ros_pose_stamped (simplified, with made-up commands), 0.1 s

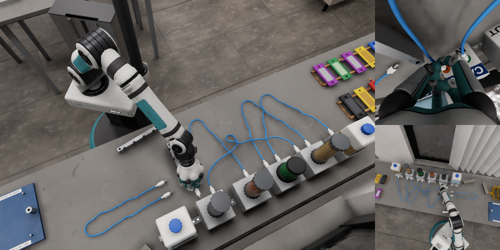R 430 565 51, 40 30 -87, 69 53 50, 24, tips 0 25 106, 9 -2 143, -16 -19 77, 5 -10 123, -10 -2 143. Base. Camera 654 578 1097, -43 -9 -90, -20 98 0
pose: {position: {x: 0.4302, y: 0.5650, z: 0.0508}, orientation: {x: 0.429, y: 0.866, z: 0.232, w: 0.114}}
gripper: {position: 0.0244}
thumb: {thumb_x: 0.0000, thumb_y: 0.0252, thumb_z: 0.1057}
index: {index_x: 0.0090, index_y: -0.0017, index_z: 0.1433}
middle: {middle_x: -0.0156, middle_y: -0.0191, middle_z: 0.0773}
ring: {ring_x: 0.0047, ring_y: -0.0097, ring_z: 0.1234}
little: {little_x: -0.0095, little_y: -0.0016, little_z: 0.1433}
base: {forward: 0.0000, left: 0.0000, turn_left: 0.000}

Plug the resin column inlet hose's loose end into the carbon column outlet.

pose: {position: {x: 0.4358, y: 0.5669, z: 0.0483}, orientation: {x: 0.429, y: 0.869, z: 0.222, w: 0.111}}
gripper: {position: 0.0306}
thumb: {thumb_x: 0.0000, thumb_y: 0.0279, thumb_z: 0.0998}
index: {index_x: -0.0040, index_y: -0.0013, index_z: 0.1350}
middle: {middle_x: -0.0128, middle_y: -0.0167, middle_z: 0.0932}
ring: {ring_x: 0.0124, ring_y: -0.0167, ring_z: 0.1086}
little: {little_x: 0.0038, little_y: -0.0022, little_z: 0.1350}
base: {forward: -0.0001, left: 0.0000, turn_left: 0.000}
